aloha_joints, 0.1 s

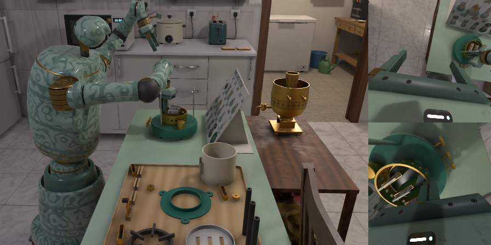R joints 110 2 -89 90 -123 111 -10, 471 64 92, 0 0 -100, -89 46 0, 4. L joints 163 74 -95 121 161 -135 100, 415 342 346, 42 0 -91, -1 -100 0, 110. Torso joints 179. Base. Camera 593 -1443 705, -1 91 -41, 100 2 1
[2.839, 1.290, -1.660, 2.114, 2.818, -2.362, 1.745, 1.00, 1.915, 0.033, -1.552, 1.572, -2.144, 1.945, -0.180, 0.03, 0.179, 0.000, 0.000, 0.000]

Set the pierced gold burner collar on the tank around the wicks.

[2.840, 1.290, -1.660, 2.115, 2.819, -2.363, 1.745, 1.00, 1.906, 0.034, -1.559, 1.577, -2.152, 1.936, -0.173, 0.00, 0.179, 0.000, 0.000, 0.000]
